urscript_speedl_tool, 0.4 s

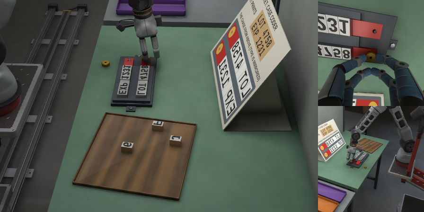R -31 884 1443, 14 99 2, -12 0 99, 18, tips 18 -17 146, 18 17 146, -18 6 142, -18 -6 142. Camera 927, 0 60 80, 100 1 0

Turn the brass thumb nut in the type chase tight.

speedl(in_tool([0.014, -0.030, 0.001, 0.26, 0.01, 1.94]), a=5)
rq_move(248)
set_thumb([0.000, 0.000, 0.000])
set_index([0.000, 0.000, 0.000])
set_middle([0.000, 0.000, 0.000])
set_ring([0.000, 0.000, 0.000])
